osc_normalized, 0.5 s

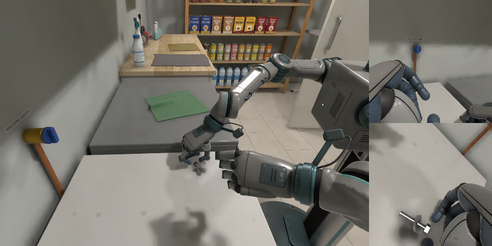R 599 263 8, -1 3 -100, 87 49 0, 10, tips 17 27 104, 18 68 106, 6 35 84, -9 31 77, -18 32 68. L 507 407 177, 38 -67 -64, -92 -22 -32, 8, tips 17 -28 104, 18 -67 105, 6 -36 86, -9 -31 78, -18 -32 70. Camera 557 735 488, 14 -82 -56, -98 -18 1

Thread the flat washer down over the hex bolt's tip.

[-0.053, -0.186, 0.416, 0.000, 0.000, -0.007, 0.80, 0.000, 0.000, 0.000, 0.000, 0.000, 0.000, 0.002, 0.002, 0.009, 0.000, 0.000, 0.000, -0.001, 0.007, 0.001, 0.000, 0.000, 0.000, 0.000, 0.000, 0.000, 0.82, 0.000, 0.000, 0.000, 0.000, 0.000, 0.000, 0.000, 0.000, 0.000, 0.000, 0.000, 0.000, 0.000, 0.000, 0.000]
